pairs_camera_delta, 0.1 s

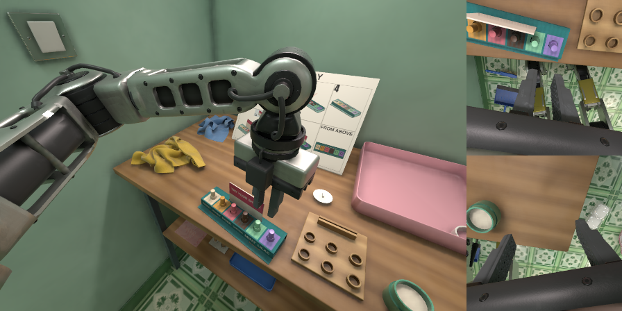R 406 180 224, -1 81 59, 98 11 -14, 76. L 57 87 327, 0 81 59, 76 38 -53, 19. Base. Camera 402, 0 -81 -59

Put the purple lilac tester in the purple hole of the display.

R: position x=+0 y=+0 z=+0 rotation rx=+0.0 ry=+0.0 rz=-0.1 | L: position x=-37 y=-15 z=-21 rotation rx=-0.2 ry=-0.2 rz=+0.1 grip=-1 | base forward=+0 left=+0 turn_left=+0.0
